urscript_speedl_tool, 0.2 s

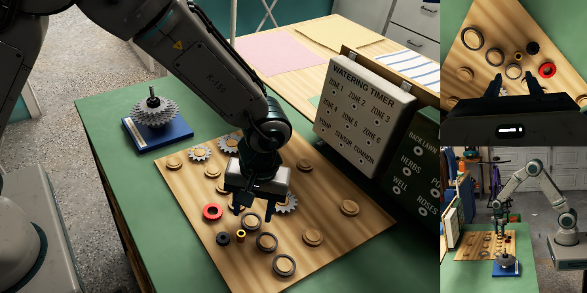R 72 551 416, 0 100 1, -97 0 25, 52. Base. Camera 1461, 1 67 74, 100 -1 0

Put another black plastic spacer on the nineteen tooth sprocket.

speedl(in_tool([0.000, 0.001, 0.004, 0.00, 0.00, 0.00]), a=5)
rq_move(135)
set_base([0.000, 0.000, 0.00])
